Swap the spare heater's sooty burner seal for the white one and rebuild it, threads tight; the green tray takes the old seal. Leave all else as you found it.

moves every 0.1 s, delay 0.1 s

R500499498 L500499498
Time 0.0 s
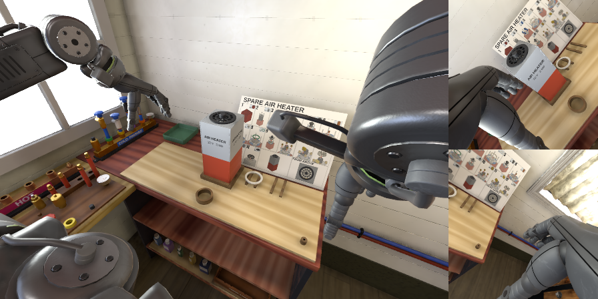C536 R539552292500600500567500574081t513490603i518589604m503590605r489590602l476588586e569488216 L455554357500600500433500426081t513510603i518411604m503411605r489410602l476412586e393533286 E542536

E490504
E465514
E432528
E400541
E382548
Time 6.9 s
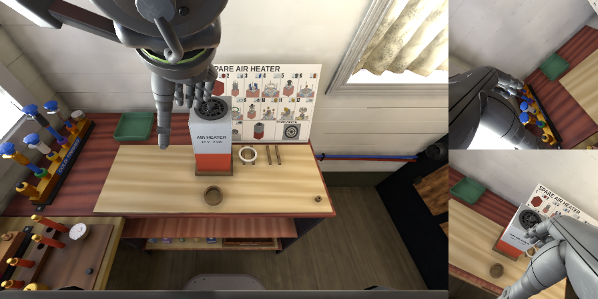C553 R481548300474595481511522597081t513490603i518589604m503590605r489590602l476588586e564484273 L381548297500600500500500400081t513510603i518411604m503411605r489410602l476412586e383527203 E500553

R466462477431552558500e539528525
R471443493417561559500e544534526
R482429517403567559500e547539525
R500425546391571557500
R522434574380571555500
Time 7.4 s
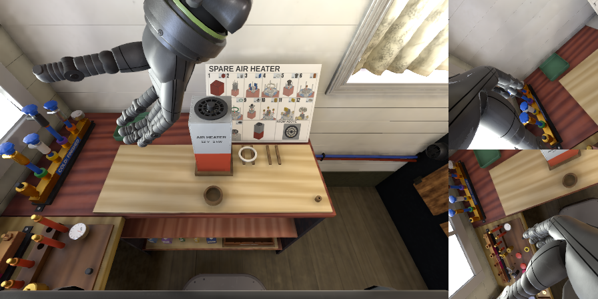C553 R465531292404513475508598520081t513490603i518589604m503590605r489590602l476588586e579495282 L381548297500600500500500400081t513510603i518411604m503411605r489410602l476412586e382527203 E500553

R546454596372568554500
R568484608367565554500
R584517608367561555500
R594548595371559556500e544554496
R596572574378557555500
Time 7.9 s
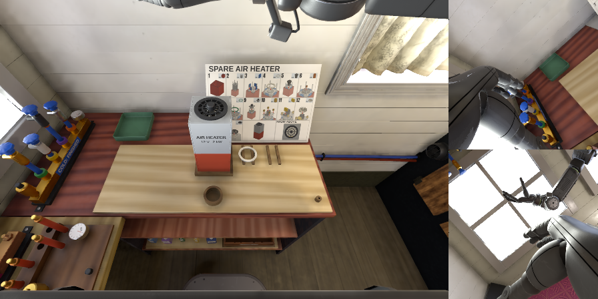C553 R483514331440501580420497440081t513490603i518589604m503590605r489590602l476588586e598514286 L381548297500600500500500400081t513510603i518411604m503411605r489410602l476412586e382527203 E500553

R593586549388555551500
R584591525399553546500
R573587504411550539500
R560578490424545531500
R547564482438538524500
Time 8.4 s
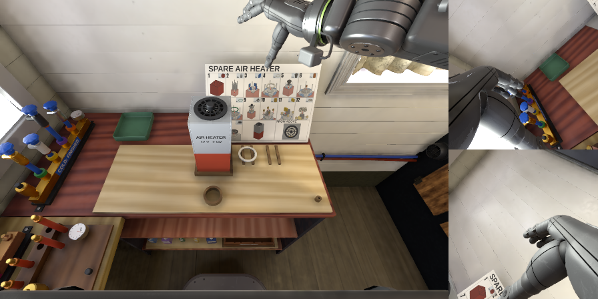C553 R518548351461583540455445570081t513490603i518589604m503590605r489590602l476588586e612533281 L381548297500600500500500400081t513510603i518411604m503411605r489410602l476412586e382528203 E500553

R535548481452530517500
R523532484467521511500
R513518489480512505500
R506508494491505502500
hold
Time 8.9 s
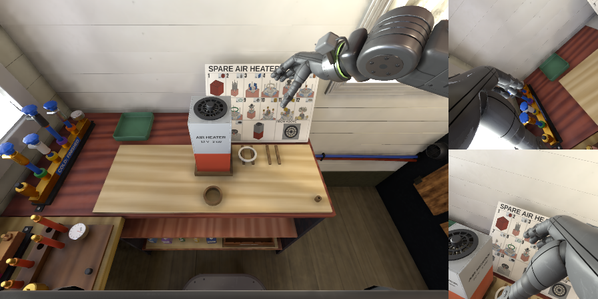C553 R532567344447585502499497600081t513490603i518589604m503590605r489590602l476588586e617539276 L381548297500600500500500400081t513510603i518411604m503411605r489410602l476412586e382527203 E500553

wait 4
R501499498
hold
hold
R501499498
hold
hold
hold
Lm500501500
Li498500500m500516499r500509501l500502501
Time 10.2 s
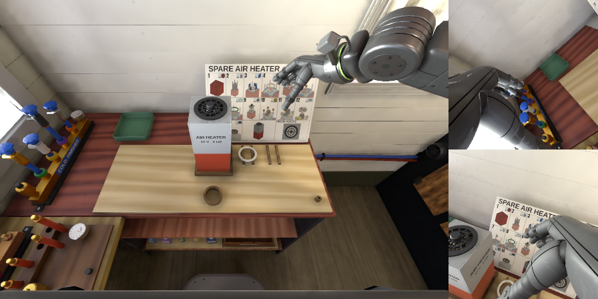C553 R532568343447585500500500600081t513490603i518589604m503590605r489590602l476588586e617539276 L381548297500600500500500400081t513510603i518411604m503411605r489410602l476412586e382527203 E500553

Li496500500m500537488r500536496l502520506
Li496500500m501548468r502554473l505545497
Li497500500m502537463r502545457l506552474
Lm502517472r502522461l504534460
Lr501504479
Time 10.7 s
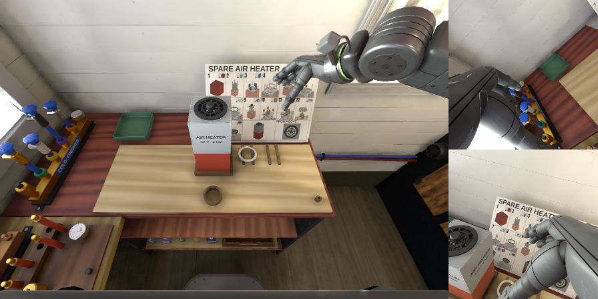C553 R532568343447585500500500600081t513490603i518589604m503590605r489590602l476588586e617539276 L381548297500600500500500400061t513510603i513411604m505462573r491466570l481464575e382527203 E500553

Lm500501494l500501487
Lm500500496l501500498
Rm500498500 Lr500499497l500500498
Ri498500500m500484499r500491501l500498501 Lr500500498l501500498
Ri497500500m500463488r500464495l502480506
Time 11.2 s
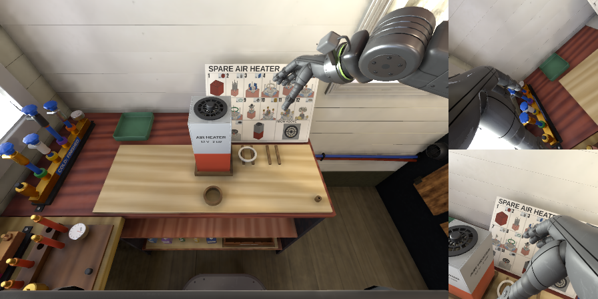C553 R532568343447585500500500600081t513490603i518589604m503588605r489590602l476588586e617539276 L381548297500600500500500400061t513511603i513411604m505464563r492466557l482468552e382527203 E500553

Ri496500500m501453468r502446473l505455497 Lr500500499l500500499
Ri497500500m502464463r502455456l506448474
Rm502483472r502479460l504466460
Ri499500500
Rm500498494l500499487
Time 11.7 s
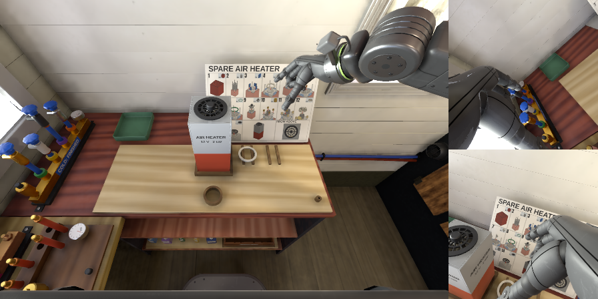C553 R532568343447585500500500600061t513490603i513589604m505537567r491533560l482532559e617539276 L381548297500600500500500400061t513511603i513411604m505464563r492467556l482468550e382527203 E500553

Ri500499500m500500496r500500497l500501495
R498501500t500506501i500494501 L508502503500500499500t500494501i500505501
R494503503500500501500t500509500i500489497 L518505511500500496500t500491500i499510498
R489506506t500512495i500486490 L532510520500500493500t500489496i500512494
R485508508500500502500t500513488i500487486 L543514528500500490500t500487489i500513487
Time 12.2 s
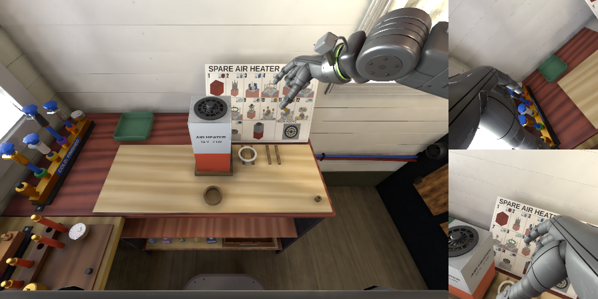C553 R531568344447585500500500600049t513496604i513579604m505537563r491534555l482533550e617539277 L384549299502600500500500400050t513504604i513420604m505464563r492467556l482468550e382527205 E500553

R482510509500501502500t500511488i500490490 L551517533500500489500t500488487i500511488
R480511510500501503500t500511491i500490496 L555518535501500488500t500489490i500510493
R479512510t501511496i500497499 L556518536501500488500t501489495i501509498
R479513509500500503500i501495500 L557518536501500487500t500496499i501503499
R480514508t500502499i501494499 L557518536501500487500t501486496i502514495m500500498r500500498l500499498
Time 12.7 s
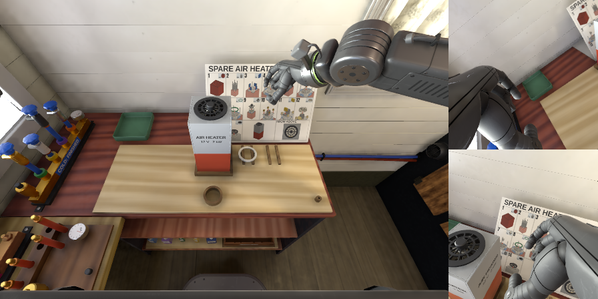C553 R523573348444583500501500600023t513515591i513564592m505537563r491534555l482533550e613540283 L405556313517599499500499400023t513486591i513437592m505464563r492467556l482468550e376528217 E500553

R482515506t500509497i502484494m500500498r500500498l501500498 L558519536501501487500t500498500i500502500m499500500r500499500l500499500
R485515504t500501500i500499500m500499500r501500500l501500500 L554518534501500487500m500500501e489587583
R489513502m500500501r500500501 L548516531501499488500t500502500i500500501m500500501r500500501e500596584
R491512501501500501500m500500501r500500501 L542513528501498489500t500501501i500498501e510580572
R492511500 L544513528501499490500e515549557
